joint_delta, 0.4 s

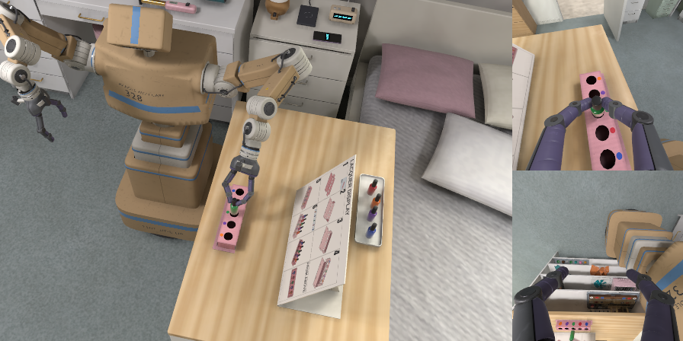R joints 162 32 -125 99 -70 60 -24, 371 -225 161, -2 26 -97, -100 -1 2, 89, tips 0 -53 146, 0 52 147. L joints 3 127 10 117 -35 8 -139, 496 407 113, 69 -13 -71, -19 -98 0, 10, tips 0 13 145, 0 -14 146. Torso joints 267. Base. Camera 1257 553 1404, -57 -6 -82, -19 98 5

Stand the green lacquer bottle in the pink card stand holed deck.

R500500500500500500500499t500500500i500500500 L490489493509507479493490t500490496i500518492 B500500500
